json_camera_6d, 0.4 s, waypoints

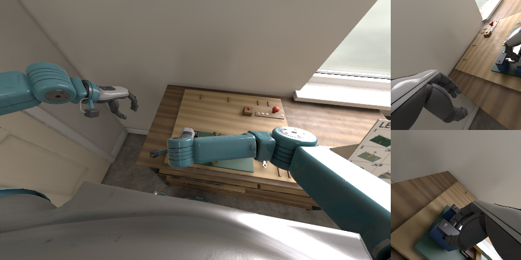R -36 66 553, 0 53 85, 16 -84 52, 21, tips 15 27 125, 24 62 125, 7 63 125. L -258 -70 503, 0 53 85, -49 74 -46, 33, tips 15 -23 124, 23 -70 126, 7 -71 126. Base. Camera 587, 0 -53 -84
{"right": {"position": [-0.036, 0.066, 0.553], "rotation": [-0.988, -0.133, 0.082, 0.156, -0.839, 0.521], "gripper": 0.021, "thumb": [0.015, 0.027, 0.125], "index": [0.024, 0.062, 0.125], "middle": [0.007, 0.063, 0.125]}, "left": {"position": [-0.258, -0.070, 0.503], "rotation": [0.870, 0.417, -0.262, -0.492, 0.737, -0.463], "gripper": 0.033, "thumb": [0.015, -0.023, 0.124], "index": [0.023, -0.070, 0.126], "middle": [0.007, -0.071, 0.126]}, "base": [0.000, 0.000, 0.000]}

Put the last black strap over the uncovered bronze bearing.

{"right": {"position": [-0.036, 0.066, 0.553], "rotation": [-0.988, -0.133, 0.082, 0.156, -0.839, 0.521], "gripper": 0.024, "thumb": [0.015, 0.025, 0.125], "index": [0.024, 0.064, 0.125], "middle": [0.007, 0.064, 0.125]}, "left": {"position": [-0.258, -0.070, 0.503], "rotation": [0.870, 0.417, -0.262, -0.492, 0.737, -0.463], "gripper": 0.033, "thumb": [0.015, -0.022, 0.124], "index": [0.023, -0.070, 0.126], "middle": [0.007, -0.071, 0.126]}, "base": [0.000, 0.000, 0.000]}
